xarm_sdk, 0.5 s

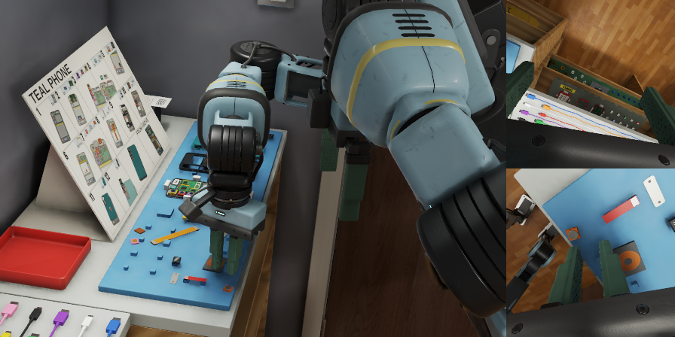R 432 -99 49, 0 0 -100, 82 -57 0, 19. L 330 157 335, 0 0 -100, 0 100 0, 110. Base. Camera 538 923 744, -12 -88 -45, -99 10 7
right.set_servo_cartesian([431.6, -98.7, 49.3, -179.9, 0.1, 55.2])
right.set_gripper_position(147)
left.set_servo_cartesian([330.4, 156.9, 334.9, -180.0, 0.0, -180.0])
left.set_gripper_position(850)
base.move(0.0, 0.0, 0.0)

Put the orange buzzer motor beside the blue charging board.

right.set_servo_cartesian([426.1, -78.3, 38.9, -179.9, -0.2, 59.6])
left.set_servo_cartesian([330.4, 156.7, 334.9, -180.0, 0.0, -180.0])
